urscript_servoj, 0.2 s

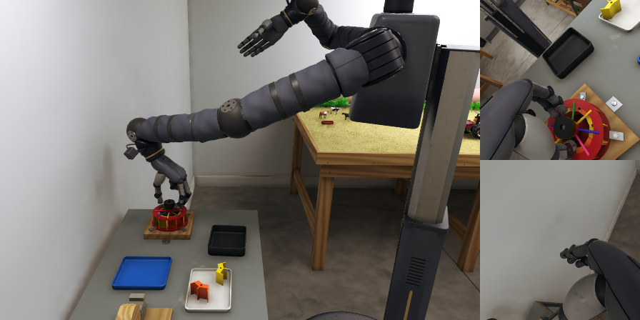R joints 86 46 -61 133 -122 89 -26, 501 -79 1359, 43 77 -47, 68 -62 -38, 96, tips 15 -12 123, 21 106 124, 4 106 125, -13 107 122, -28 104 102. L joints 60 20 -53 31 65 -106 -159, 569 308 936, 12 3 -99, 96 26 12, 39, tips 15 -19 124, 24 -74 125, 6 -74 125, -10 -41 66, -22 -39 59. Torso joints 867. Camera -30 1127 1468, 39 -84 -37, -91 -42 2
servoj([1.5091, 0.8095, -1.0592, 2.3126, -2.1265, 1.5520, -0.4617]) # right
rq_move(0) # right
set_thumb([0.015, -0.012, 0.123]) # right
set_index([0.021, 0.106, 0.124]) # right
set_middle([0.004, 0.106, 0.125]) # right
set_ring([-0.013, 0.107, 0.122]) # right
set_little([-0.028, 0.104, 0.102]) # right
servoj([1.0461, 0.3550, -0.9335, 0.5346, 1.1418, -1.8457, -2.7812]) # left
rq_move(150) # left
set_thumb([0.015, -0.019, 0.124]) # left
set_index([0.024, -0.074, 0.125]) # left
set_middle([0.006, -0.074, 0.125]) # left
set_ring([-0.010, -0.041, 0.066]) # left
set_little([-0.022, -0.039, 0.059]) # left
set_torso([0.867])

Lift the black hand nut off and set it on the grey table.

servoj([1.5082, 0.8114, -1.0586, 2.3129, -2.1260, 1.5508, -0.4626]) # right
servoj([1.0449, 0.3566, -0.9322, 0.5391, 1.1412, -1.8464, -2.7749]) # left
set_index([0.024, -0.073, 0.125]) # left
set_middle([0.006, -0.073, 0.125]) # left
set_little([-0.021, -0.039, 0.059]) # left
